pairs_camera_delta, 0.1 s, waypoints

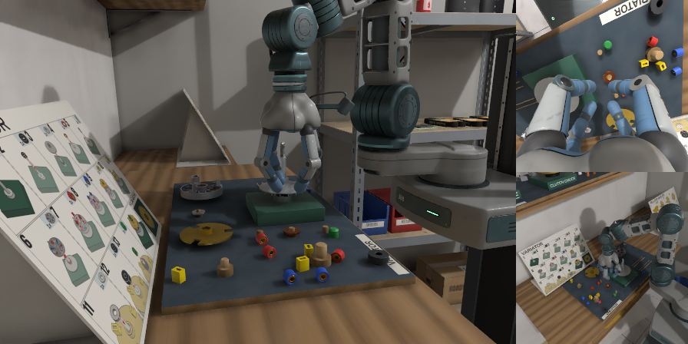R 58 15 699, 2 97 25, -83 16 -54, 37, tips 0 -28 157, 28 0 157, 0 28 158, -28 0 157. Base. Camera 1154, -2 -97 -24

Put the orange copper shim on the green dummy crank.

position x=+3 y=+49 z=-7 rotation rx=-0.6 ry=-5.1 rz=-1.0 grip=+1 index index_x=+0 index_y=+0 index_z=+0 middle middle_x=+0 middle_y=+1 middle_z=-1 ring ring_x=+0 ring_y=+0 ring_z=+0 | base forward=+1 left=+0 turn_left=+0.0
